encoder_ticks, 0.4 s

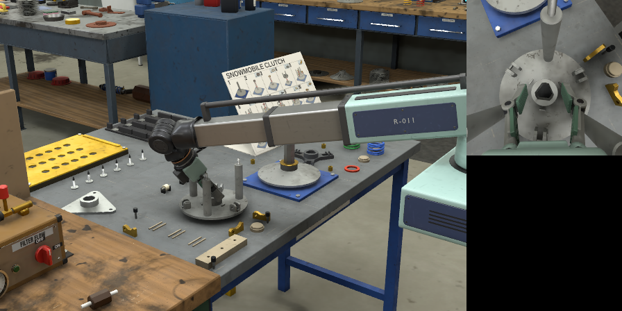R joints -18 79 161 170 -26 -103 -49, 738 115 55, -23 -53 -82, -92 40 0, 60. Torso joints 701. Base. Camera -334 1342 795, 59 -72 -36, -78 -62 -2
1848,2948,161,170,1750,880,1487,60,701,0,0,2048

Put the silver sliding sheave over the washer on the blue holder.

1848,2938,162,170,1750,894,1494,60,701,0,0,2048
